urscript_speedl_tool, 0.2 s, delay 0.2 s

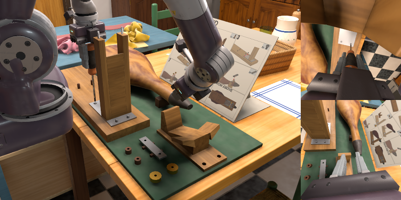R 85 387 725, -20 67 71, 78 -33 53, 30. L -187 354 862, 0 100 0, -80 0 -60, 30. Base. Camera 1310, 0 50 87, 100 1 0

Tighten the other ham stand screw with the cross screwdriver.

speedl(in_tool([0.000, 0.000, 0.000, 0.00, 0.00, 0.00]), a=5) # right
rq_move(174) # right
speedl(in_tool([-0.001, -0.006, 0.004, 0.00, 0.00, -1.95]), a=5) # left
rq_move(255) # left
set_base([0.000, 0.000, 0.00])
